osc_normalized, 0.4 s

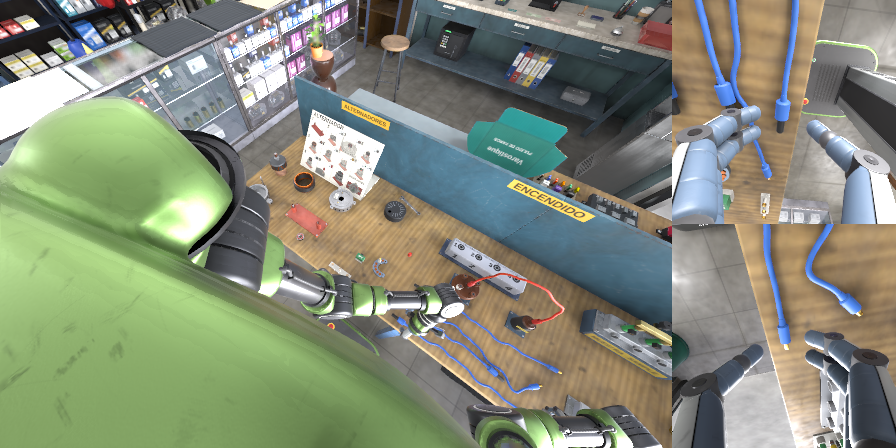R 307 -607 67, 10 -9 -99, 99 -7 11, 44, tips 0 -31 146, 12 30 146, -12 30 146. L 309 -122 68, 2 11 -99, -100 -2 -2, 48, tips 0 33 146, 12 -32 146, -12 -32 147. Base. Camera 85 37 977, 38 29 -88, 61 -79 0

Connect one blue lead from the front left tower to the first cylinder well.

[-0.004, -0.010, -0.032, 0.043, 0.072, 0.044, 0.31, 0.000, 0.000, 0.000, 0.000, 0.000, 0.000, 0.000, 0.000, 0.000, -0.004, -0.007, -0.029, 0.022, 0.007, -0.028, 0.23, 0.000, 0.000, 0.000, 0.000, 0.000, 0.000, 0.000, 0.000, 0.000, 0.000, 0.000, 0.000]
